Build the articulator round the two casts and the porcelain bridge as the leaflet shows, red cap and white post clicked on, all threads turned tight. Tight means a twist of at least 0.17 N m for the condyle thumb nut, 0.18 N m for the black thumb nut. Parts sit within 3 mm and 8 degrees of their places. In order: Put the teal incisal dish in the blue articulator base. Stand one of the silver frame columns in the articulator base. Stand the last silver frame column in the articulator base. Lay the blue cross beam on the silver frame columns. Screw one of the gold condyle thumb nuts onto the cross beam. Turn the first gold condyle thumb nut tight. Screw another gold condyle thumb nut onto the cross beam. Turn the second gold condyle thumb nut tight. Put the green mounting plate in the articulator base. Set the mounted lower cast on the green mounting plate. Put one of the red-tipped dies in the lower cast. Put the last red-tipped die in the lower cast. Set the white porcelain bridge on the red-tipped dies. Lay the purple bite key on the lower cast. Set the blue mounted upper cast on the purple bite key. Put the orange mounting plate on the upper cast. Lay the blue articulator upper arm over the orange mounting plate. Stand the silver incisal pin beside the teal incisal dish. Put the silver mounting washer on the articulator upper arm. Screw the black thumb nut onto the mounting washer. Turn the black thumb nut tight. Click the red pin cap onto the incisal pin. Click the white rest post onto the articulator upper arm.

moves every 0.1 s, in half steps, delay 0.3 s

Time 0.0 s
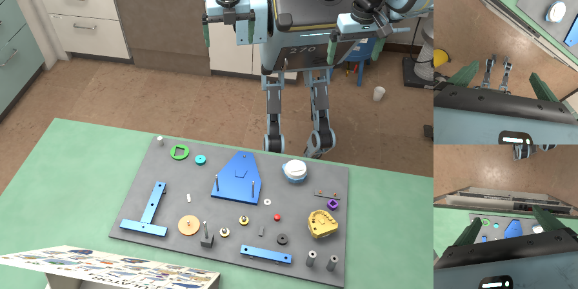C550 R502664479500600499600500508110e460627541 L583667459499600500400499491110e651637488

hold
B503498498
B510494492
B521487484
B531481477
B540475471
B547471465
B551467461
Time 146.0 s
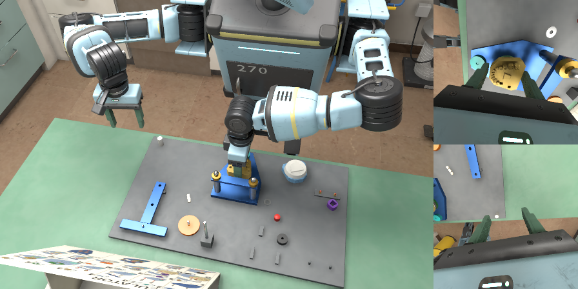C550 R431691427499600499400499506067e392659490 L507723412500600500477500403070e582650400

L507454498500496500500
L516450495500488500460
L540456488500474500460
L561464481500460500460
L581482473500448500461
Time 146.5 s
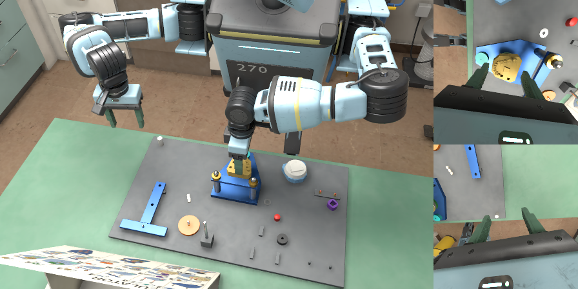C550 R431691427499600499400500506067e392658490 L508714411500600500479500402070e583645401

L593504468500442500500e592492502
L599520468500438500500e596500509
L599530468503436499500e593504513
L597534470501436498500
L598534468500436500500
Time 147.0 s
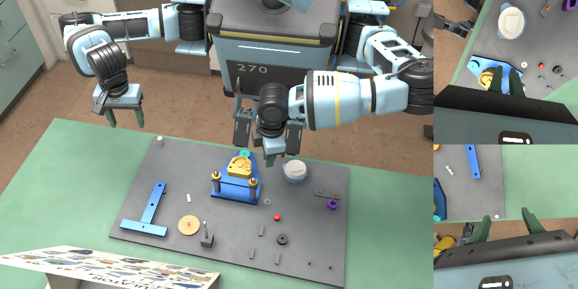C550 R431691427499600499400500506067e392658490 L528709405500600499523500403015e602640401

L594534471500440500500
L585534474501446498500
L561526481501460498500
L538518488500474500500
L520510492498486499500
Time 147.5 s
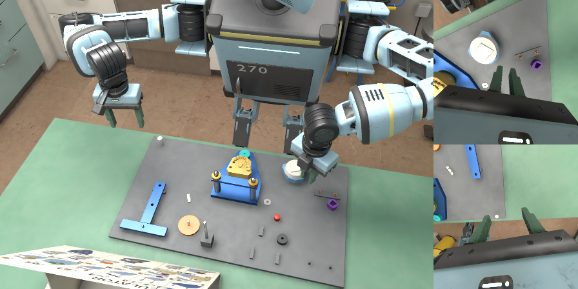C550 R431690427499600499400500506067e392658490 L554718397499600500573500431015e627644406

hold
L500500500
hold
hold
hold
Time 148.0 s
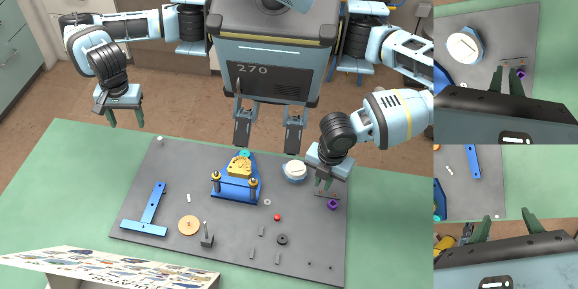C550 R431691427499600499400499506067e392658490 L562721394500600500584500445015e635647409

hold
L499508497
L499518496e495504496
L500528494e491504495
L499532496502500501500
L499526497
L500518500
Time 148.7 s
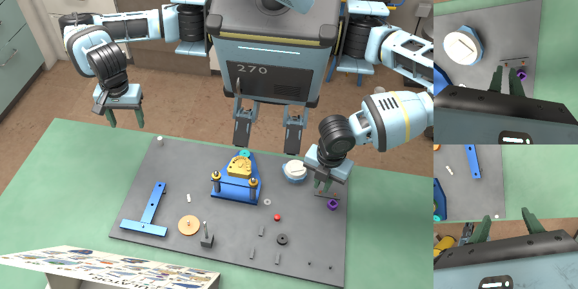C550 R431691427499600499400499506067e392659490 L561724393500600500583500445015e634648409

L498506499
L500502500
hold
hold
hold
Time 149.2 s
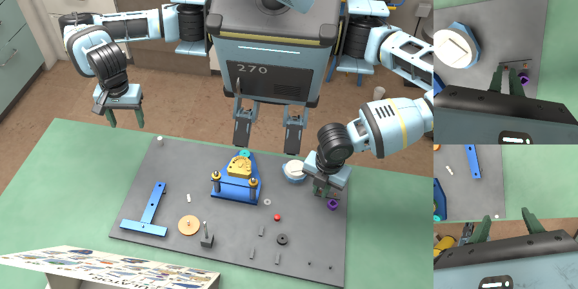C550 R431691427499600499400499506067e392658490 L561729393500600500583501445015e633650407

L500500500500500500491
hold
hold
L500500500500500500497
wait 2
L500500500500500500509
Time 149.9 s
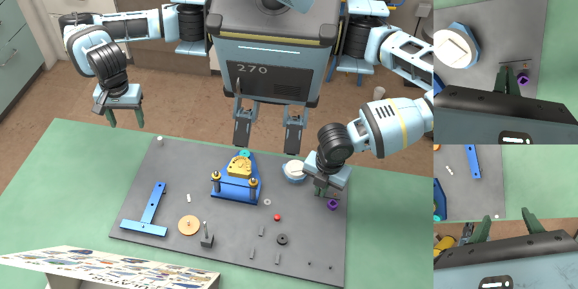C550 R431691427499600499400499506067e392658490 L561729393500600500583501445004e633650407

hold
hold
hold
hold
L500494500
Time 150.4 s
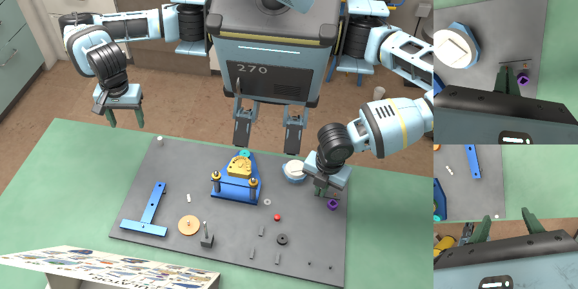C550 R431691427499600499400499506067e392658490 L561729393500600500583501445004e633650407

L497486501
L489478502
L477472507
L455464514
L434460520
L417460527
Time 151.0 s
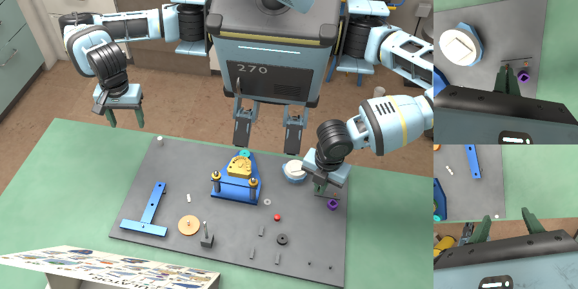C550 R431691427499600499400499506067e392658490 L560725393500600500584501445004e633649408

L407464530e414472479
L403468530e406472485
L403472530e406478489
L401476530500498500500e405484493
L401478530e403488499
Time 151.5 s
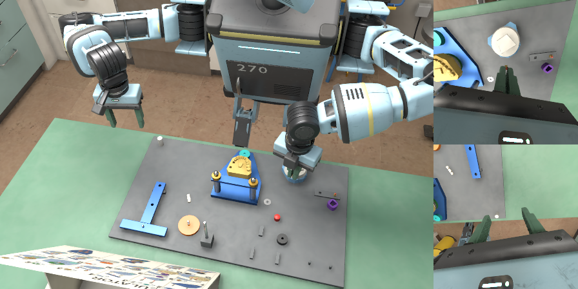C550 R431690427499600499400499506067e392658490 L539715400500600500583500445004e617642403

L401486532e406490504
L405494531499500502500e407502506
L421504526e423506508
L440516520
L463516509
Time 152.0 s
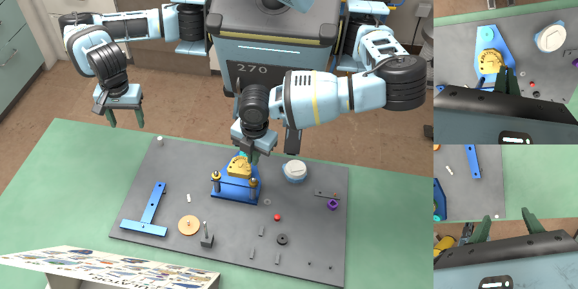C550 R431690427499600499400499506067e392658490 L513710408500600500584500446004e590638402

L484518505
L496510501
L500504500
hold
hold
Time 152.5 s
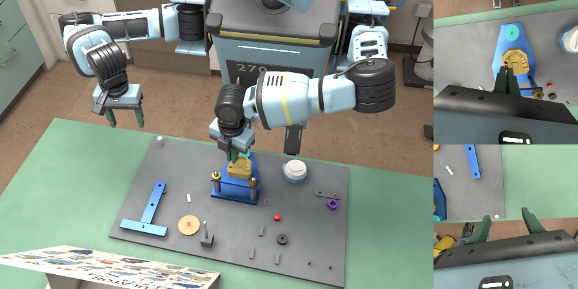C550 R431691427499600499400499506067e392658490 L501713412500600500584500446004e577640403

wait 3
L499502502
L501506504498500499500
L500508506
L501508504
L502508501501500498500
L500506500
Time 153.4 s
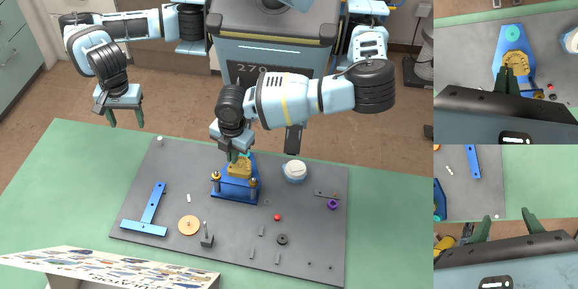C550 R431691427499600499400499506067e392658490 L501714413500600500584500446004e576641403

L500506500
L500506500
L500506500
L500506500
L500508500
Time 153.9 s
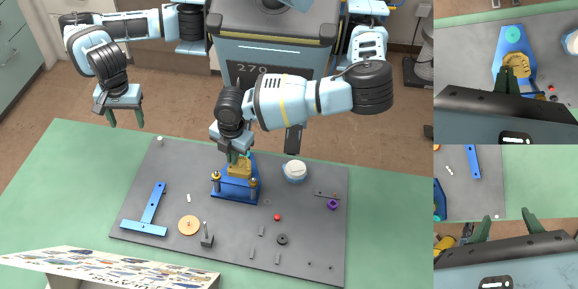C550 R431691427499600499400499506067e392658490 L502716413501600500584499446004e575642403

hold
hold
L500500500500500500510
L500500500500500500508
hold
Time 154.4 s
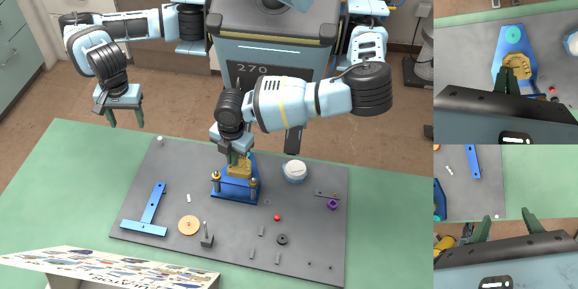C550 R431691427499600499400499506067e392658490 L501718413501600500584499446004e575642403

L500496500
L500488500
L510482497
L522482493500498500504
L542484487
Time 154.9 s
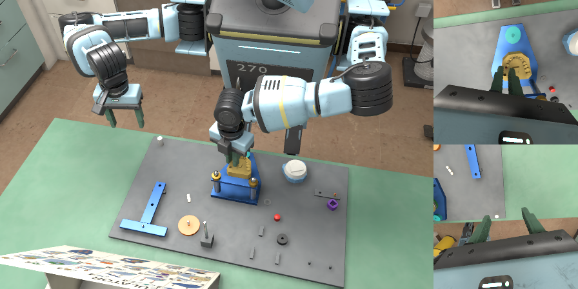C550 R431691427499600499400499506067e392658490 L501717413501600500584499446012e575642403

L568488481500496500500
L587496475500494500500
L599502470500492500500
L603508470500492500500e603498501
L603512470500494500500e601502507
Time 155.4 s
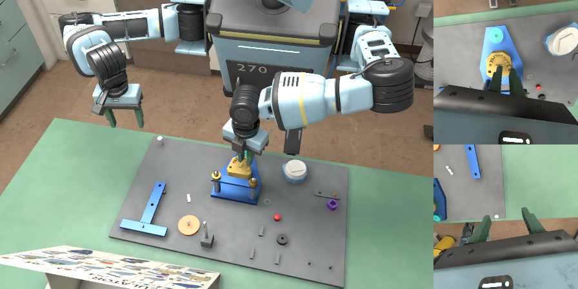C550 R431691427499600499400500506067e392658490 L513713410500600499585499448016e585640402

L601516469502494501500e599508513
L601518469503492499500
L603518470501492498500
L603518470498494499500
L598516472500494500500
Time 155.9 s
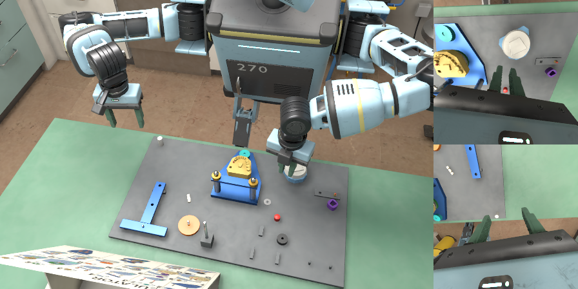C550 R431691427499600499400500506067e392658491 L540716401499600500589500454016e613640403

L591516474501494498500
L573514478501494498500e558514528
L548510484e537508521
L526504492e520504511
L510500497e504500506
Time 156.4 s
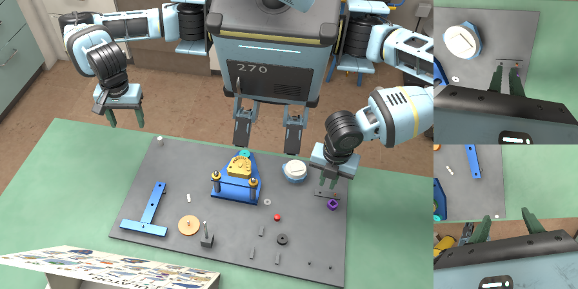C550 R431690427499600499400500506067e392658490 L567720393500600500591500459016e638646411

hold
hold
L500500500
hold
hold
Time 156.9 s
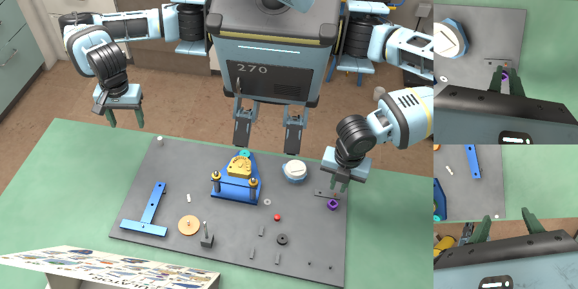C550 R431691427499600499400500506067e392658490 L571721392500600500592500460016e643647414

L500502500
L499508497
L498518493
L498528493499498502500
L500532494
L501526498
L500516500
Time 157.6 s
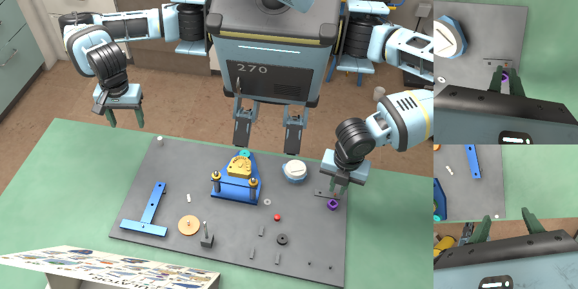C550 R431691427499600499400499506067e392658490 L571724391500600500592500460016e642648413

hold
hold
hold
hold
hold
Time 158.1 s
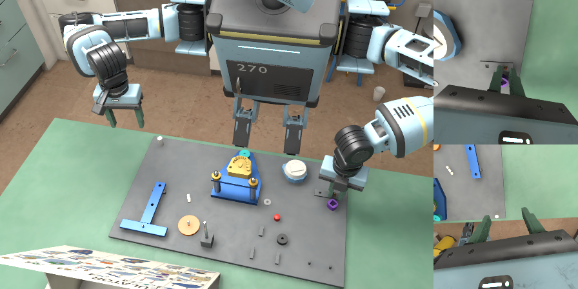C550 R431691427499600499400499506067e392658490 L571729390499600500592500461016e642651412

L500500500500500500490
hold
hold
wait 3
L500494500
L498486499
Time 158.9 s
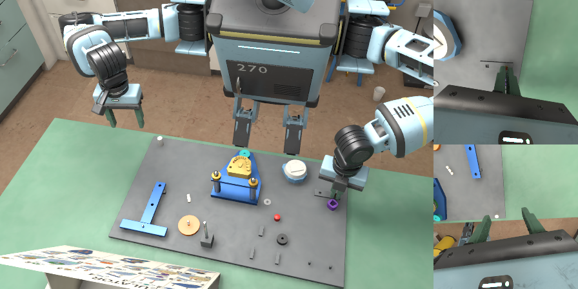C550 R431691427499600499400499506067e392658490 L571729390499600500592501461004e642650412

L489480502
L475478506
L452474511e460476480
L430472514
L413472519
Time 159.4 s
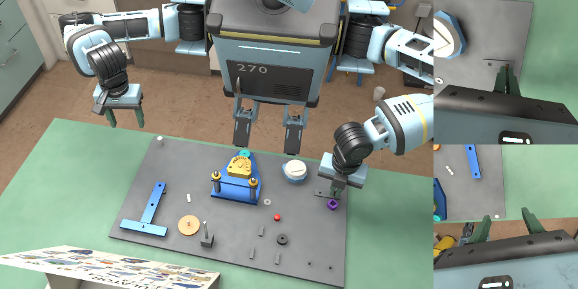C550 R431690427499600499400499506067e392658490 L570726391499600500592501461004e642649412

L406472523500498500500
L401472524e408476473
L399472523e406476479
L399472523e404480484
L403474524e408484490
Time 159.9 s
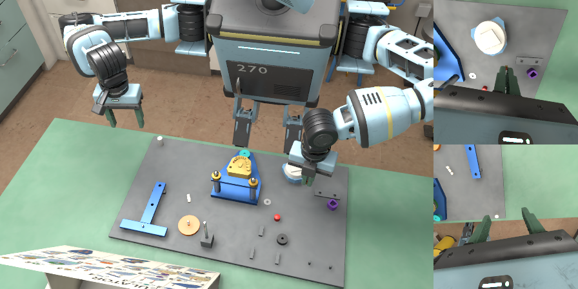C550 R431690427499600499400499506067e392658490 L549718396500600500592500462004e625644405

L401474524500498500500
L401478524
L401488524
L404494522
L420506519
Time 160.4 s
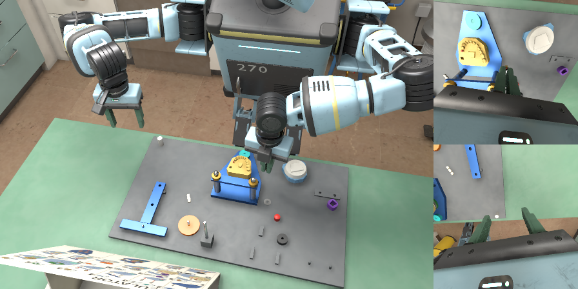C550 R431690427499600499400499506067e392658490 L522711402500600500593500462004e599638402

L440514515
L463518509
L484516503
L496510501
hold
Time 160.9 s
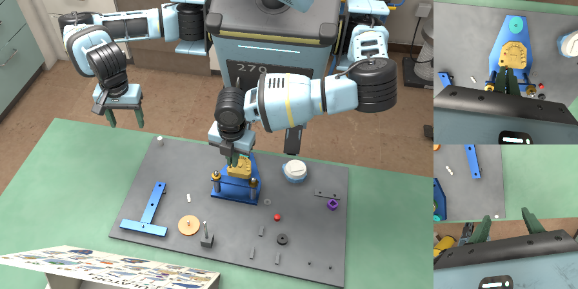C550 R431691427499600499400499506067e392658490 L500712408500600500593500462004e577640403

hold
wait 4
L500502500
L501506503
L502508507500502500500
L501508504
